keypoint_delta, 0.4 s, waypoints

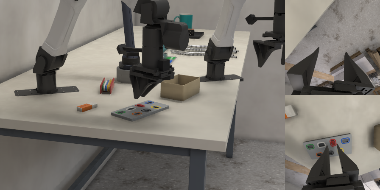R -4 364 1266, -1 100 1, 65 0 76, 26. L 374 277 1310, 3 100 -1, 93 -3 36, 75. Camera 407, 0 28 96, 100 -1 0

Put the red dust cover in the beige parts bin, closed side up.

R501522501503501498504501498
